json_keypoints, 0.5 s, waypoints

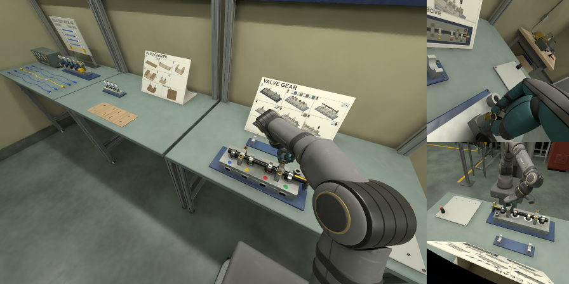R 480 141 105, 0 0 -100, 28 -96 0, 4, tips 12 27 104, 13 50 105, 5 38 53. Base. Camera 11 199 596, 61 34 -71, 49 -87 0
{"arm": {"points": [480.1, 140.4, 225.2, 476.6, 152.1, 105.2, 483.4, 128.9, 105.2], "thumb": [11.6, 27.3, 104.2], "index": [13.1, 50.5, 105.3], "middle": [5.1, 37.6, 52.7]}, "base": [0.0, 0.0, 0.000]}

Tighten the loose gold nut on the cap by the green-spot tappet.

{"arm": {"points": [480.1, 140.6, 224.8, 464.9, 144.3, 104.8, 494.2, 136.9, 104.7], "thumb": [12.6, 23.6, 104.2], "index": [13.2, 54.2, 105.2], "middle": [5.1, 37.7, 52.7]}, "base": [0.1, 0.0, 0.000]}
